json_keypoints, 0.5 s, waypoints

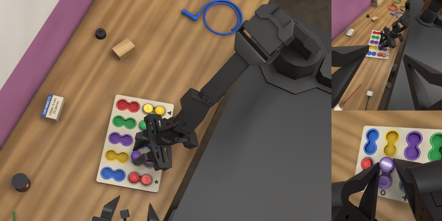R 337 -33 793, 44 33 -83, 61 -79 0, 26. L 256 145 1045, 23 -78 -58, -97 -22 -9, 66. Camera 117 366 2234, 13 -35 -93, -90 -43 3
{"right": {"points": [284.1, -73.5, 892.8, 323.1, -14.9, 792.9, 351.3, -51.8, 793.0]}, "left": {"points": [228.9, 239.1, 1115.4, 214.1, 136.1, 1041.7, 297.7, 154.8, 1049.1]}}

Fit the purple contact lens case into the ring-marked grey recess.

{"right": {"points": [278.6, -72.4, 884.6, 320.8, -17.6, 784.9, 343.3, -46.3, 785.4]}, "left": {"points": [228.7, 239.1, 1115.4, 214.0, 136.1, 1041.8, 297.6, 154.8, 1049.1]}}
